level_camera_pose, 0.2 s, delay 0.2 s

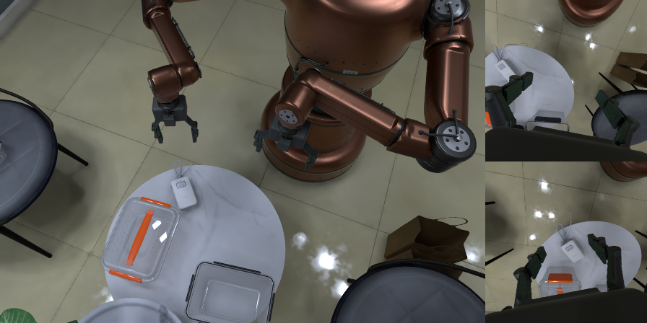R -203 1099 633, 1 100 -9, 100 -1 4, 100. L 131 995 510, 0 100 0, 93 0 -37, 138. Camera 1293, 1 90 45, 100 -1 0
R449775408501600491600499504100 L533749377500600500593500463138

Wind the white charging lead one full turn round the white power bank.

R449793388505599485595499530100
